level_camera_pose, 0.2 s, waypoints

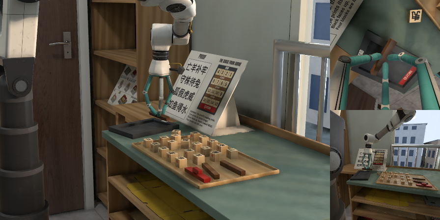R -24 418 1828, -3 100 8, -78 2 -62, 15, tips 0 -16 200, 9 7 199, -11 8 198. Base. Camera 1267, 0 22 98, 100 0 0
R494604707497600508422502438015t500500500i500500500m500500500 B500500500

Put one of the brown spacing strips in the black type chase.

R489606716497600509423503437000t500504499i499497499m500498500
